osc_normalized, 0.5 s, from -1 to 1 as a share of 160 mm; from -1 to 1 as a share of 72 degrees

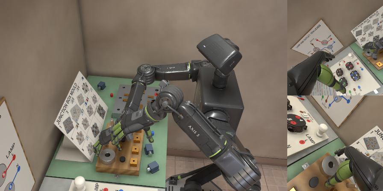R 500 159 103, 0 0 -100, 94 35 0, 96, tips 15 -9 124, 23 102 126, 6 102 126, -10 40 66, -22 39 60. L 352 390 471, 0 0 -100, -100 0 0, 96, tips 15 12 123, 21 -106 124, 4 -106 125, -13 -107 122, -28 -104 102. Base. Camera 278 1019 1173, 6 -77 -63, -99 -10 3

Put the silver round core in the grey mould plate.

[0.024, 0.023, -0.193, 0.000, 0.000, 0.000, -1.00, 0.000, 0.000, 0.000, 0.000, 0.000, 0.000, 0.000, 0.000, 0.000, 0.000, 0.000, 0.000, 0.000, 0.000, 0.000, 0.000, 0.000, 0.000, 0.000, 0.000, 0.000, -1.00, 0.000, 0.000, 0.000, 0.000, 0.000, 0.000, 0.000, 0.000, 0.000, 0.000, 0.000, 0.000, 0.000, 0.000, 0.000, 0.000, 0.000, 0.000]
